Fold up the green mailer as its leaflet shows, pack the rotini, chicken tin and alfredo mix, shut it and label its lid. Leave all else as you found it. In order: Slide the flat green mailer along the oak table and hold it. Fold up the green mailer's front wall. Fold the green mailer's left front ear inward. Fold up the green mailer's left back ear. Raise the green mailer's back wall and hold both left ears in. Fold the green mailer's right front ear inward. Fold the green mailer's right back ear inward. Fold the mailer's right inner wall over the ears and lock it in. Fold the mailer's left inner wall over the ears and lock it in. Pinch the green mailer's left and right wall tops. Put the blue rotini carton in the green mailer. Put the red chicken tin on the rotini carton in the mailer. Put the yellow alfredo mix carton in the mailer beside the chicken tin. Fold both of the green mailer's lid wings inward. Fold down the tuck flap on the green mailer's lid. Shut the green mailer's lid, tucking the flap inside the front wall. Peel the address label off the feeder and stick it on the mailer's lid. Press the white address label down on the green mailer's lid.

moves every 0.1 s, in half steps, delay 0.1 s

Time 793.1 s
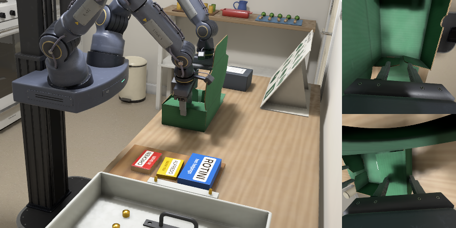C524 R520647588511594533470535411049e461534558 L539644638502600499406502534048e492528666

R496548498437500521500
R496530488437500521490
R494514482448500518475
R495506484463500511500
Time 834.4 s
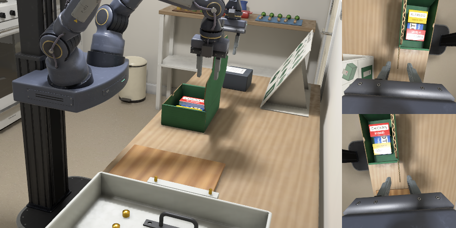C524 R534608566503599514595502469044e456530558 L560608644493599487405498532045e493526676

R498540507500500500460 L497540492500500500460
R498522504499500498460 L495522496500500500460
R497508502499502498463 L496508501500498500472
hold
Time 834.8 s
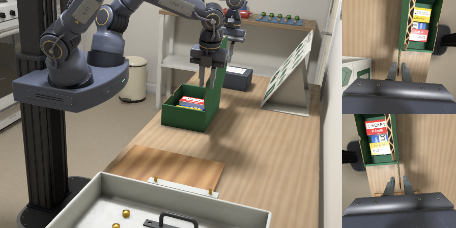C524 R534616567503599514595502468015e458532558 L559617642493599487405497532007e495528675

R496498501500506500500 L496498501500494497500
R489498506500524500500 L487498503500478497500
R483498511499542498500 L480498503502458499500
R478498514499552498500 L474498502500446500500
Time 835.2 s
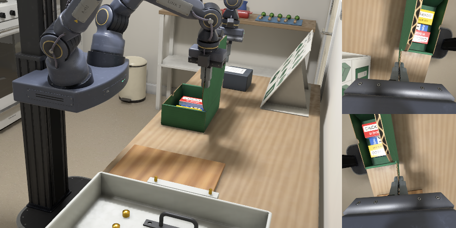C524 R532616567505599513590501457002e457530558 L558617643496599486402499520002e493526675

R479498516499556498500 L473498501500444500500e466480486
R479498519499560498500 L472498499500442500500
R479498519499558498500 L473498498500444497500
R482500519500558497500 L472500496500442497500
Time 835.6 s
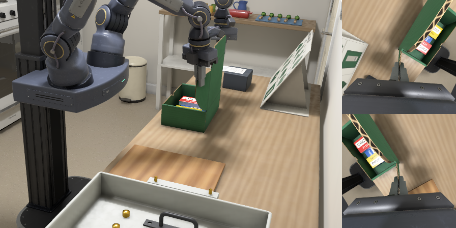C524 R528617570511599509565500424002e452525562 L553617643503599486402500480002e487522673

R483500521499556496500 L472500494499442498500
R484500522499556496500 L473500491498444497500
R486500524501556494500 L474502490498444497500
R487502525501558492500 L473502488496444495500
